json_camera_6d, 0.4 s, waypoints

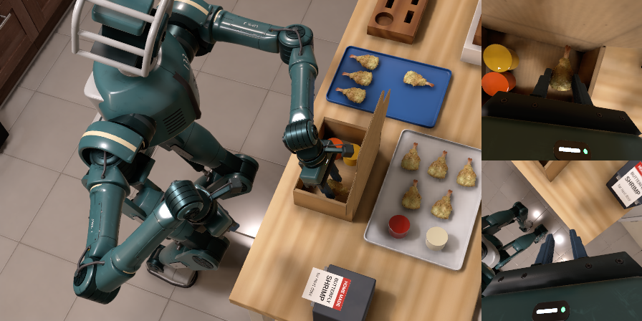R -28 130 1516, 39 26 88, 61 64 -46, 30. L 226 63 1702, 44 57 69, -38 82 -43, 40. Base. Camera 1563, -11 -51 -85
{"right": {"position": [-0.028, 0.130, 1.516], "rotation": [0.690, -0.718, -0.091, 0.611, 0.645, -0.459], "gripper": 0.030}, "left": {"position": [0.226, 0.063, 1.702], "rotation": [0.814, 0.076, -0.576, -0.382, 0.818, -0.431], "gripper": 0.040}, "base": [0.000, 0.000, 0.000]}

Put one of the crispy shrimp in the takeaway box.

{"right": {"position": [-0.028, 0.130, 1.517], "rotation": [0.683, -0.724, -0.094, 0.618, 0.642, -0.454], "gripper": 0.030}, "left": {"position": [0.228, 0.085, 1.730], "rotation": [0.810, 0.071, -0.583, -0.382, 0.817, -0.431], "gripper": 0.045}, "base": [0.000, 0.000, 0.000]}
